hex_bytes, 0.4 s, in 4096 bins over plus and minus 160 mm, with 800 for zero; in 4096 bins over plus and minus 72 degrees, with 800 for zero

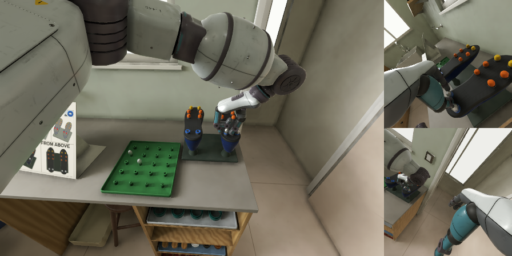R 449 45 202, 0 100 0, 5 0 100, 119, tips 21 -14 152, 30 130 154, 6 130 155. L 132 341 457, -2 100 1, 98 2 -20, 8, tips 21 -38 153, 23 -79 155, 9 -55 93. Base. Head 3 36. Camera 514, 0 59 81, 100 0 0

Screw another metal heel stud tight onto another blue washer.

8008008008008008000008008008008008008008008008007FD8097FF800800796FFF8007B77EF80A8507F4800800800800800800800800
